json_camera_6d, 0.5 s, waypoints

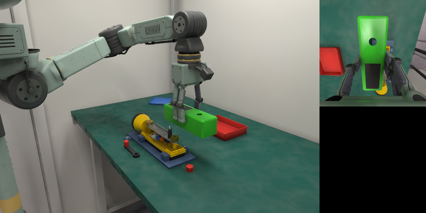R 84 19 695, 3 95 31, -84 19 -50, 55. Base. Camera 376, -2 -95 -31
{"arm": {"position": [0.084, 0.019, 0.695], "rotation": [0.537, 0.249, -0.806, -0.843, 0.192, -0.503], "gripper": 0.055}, "base": [0.000, 0.000, 0.000]}

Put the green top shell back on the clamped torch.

{"arm": {"position": [0.007, -0.002, 0.731], "rotation": [0.527, 0.261, -0.809, -0.849, 0.183, -0.495], "gripper": 0.046}, "base": [0.000, 0.000, 0.000]}
